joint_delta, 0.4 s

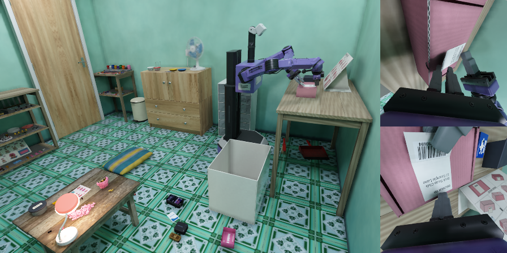R joints 118 34 65 81 -23 -70 50, 595 -77 511, 12 55 -83, -8 84 54, 0. L joints 120 24 75 120 -103 -67 31, 483 -73 519, 68 -40 -61, 67 0 74, 14. Torso joints 534. Base. Camera 564 -2006 950, -47 78 -40, 87 49 -7

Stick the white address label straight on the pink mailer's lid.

R499500499501500501500500 L544475509520622442552493
